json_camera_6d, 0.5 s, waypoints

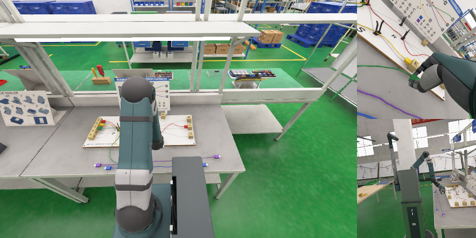R -131 187 921, 0 70 72, 2 -71 70, 6, tips 15 32 123, 15 62 125, 6 44 64. Base. Head -92 46. Camera 1709, 0 -70 -72
{"arm": {"position": [-0.131, 0.187, 0.921], "rotation": [-1.000, -0.011, 0.014, 0.018, -0.715, 0.699], "gripper": 0.006, "thumb": [0.015, 0.032, 0.123], "index": [0.015, 0.062, 0.125], "middle": [0.006, 0.044, 0.064]}, "base": [0.000, 0.000, 0.000], "head": [-1.600, 0.798]}

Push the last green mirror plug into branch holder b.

{"arm": {"position": [-0.132, 0.173, 0.919], "rotation": [-1.000, -0.004, 0.012, 0.011, -0.715, 0.699], "gripper": 0.000, "thumb": [0.019, 0.066, 0.107], "index": [0.022, 0.028, 0.108], "middle": [0.006, 0.044, 0.063]}, "base": [0.000, 0.000, 0.000], "head": [-1.598, 0.798]}
